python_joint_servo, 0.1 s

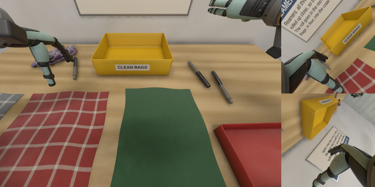R joints 107 96 -60 119 60 -43 -7, 658 -257 223, 93 -31 -20, 33 94 6, 81, tips 13 -10 103, 18 89 104, 3 90 105. L joints 103 82 -38 126 128 -124 110, 508 211 130, 0 0 -100, -100 0 0, 81, tips 13 10 103, 18 -89 104, 3 -90 105. Torso joints 73. Base. Head 0 28. Camera 285 0 298, 63 0 -77, 0 -100 0
right.servo_j([1.862, 1.670, -1.041, 2.072, 1.051, -0.754, -0.118])
right.gripper.move(0.081)
right.move_thumb(0.013, -0.010, 0.103)
right.move_index(0.018, 0.089, 0.104)
right.move_middle(0.003, 0.090, 0.105)
left.servo_j([1.796, 1.439, -0.660, 2.198, 2.227, -2.156, 1.913])
left.gripper.move(0.081)
left.move_thumb(0.013, 0.010, 0.103)
left.move_index(0.018, -0.089, 0.104)
left.move_middle(0.003, -0.090, 0.105)
torso.move(0.073)
base.move(0.000, 0.000, 0.000)
head.move(0.001, 0.487)

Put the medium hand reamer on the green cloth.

right.servo_j([1.836, 1.660, -0.999, 1.991, 1.431, -1.033, -0.025])
left.servo_j([1.802, 1.439, -0.661, 2.197, 2.232, -2.159, 1.915])
torso.move(0.072)
